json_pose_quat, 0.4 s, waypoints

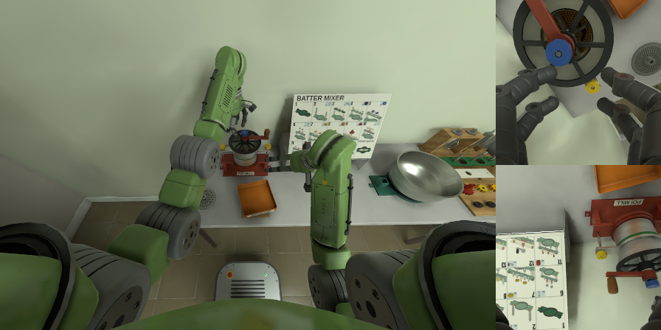R 450 -173 309, 47 3 -88, 0 100 3, 126, tips 18 -100 127, 18 103 128, -18 103 128, -18 -103 128. L 646 49 319, 1 1 -100, -87 49 0, 43, tips 18 30 147, 18 -29 147, -18 -29 147, -18 29 147. Base. Head 0 55. Camera 107 -1 804, 58 0 -82, 0 -100 0
{"right": {"position": [0.450, -0.173, 0.309], "rotation": [0.241, 0.002, 0.970, 0.016], "gripper": 0.126, "thumb": [0.018, -0.100, 0.127], "index": [0.018, 0.103, 0.128], "middle": [-0.018, 0.103, 0.128], "ring": [-0.018, -0.103, 0.128]}, "left": {"position": [0.646, 0.049, 0.319], "rotation": [0.004, -0.505, 0.863, 0.000], "gripper": 0.043, "thumb": [0.018, 0.030, 0.147], "index": [0.018, -0.029, 0.147], "middle": [-0.018, -0.029, 0.147], "ring": [-0.018, 0.029, 0.147]}, "base": [0.000, 0.000, 0.000], "head": [-0.005, 0.955]}

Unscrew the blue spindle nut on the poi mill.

{"right": {"position": [0.450, -0.174, 0.309], "rotation": [0.241, 0.002, 0.970, 0.017], "thumb": [0.018, -0.102, 0.126]}, "left": {"position": [0.658, 0.019, 0.331], "rotation": [-0.001, -0.459, 0.888, 0.001]}, "head": [-0.003, 0.955]}
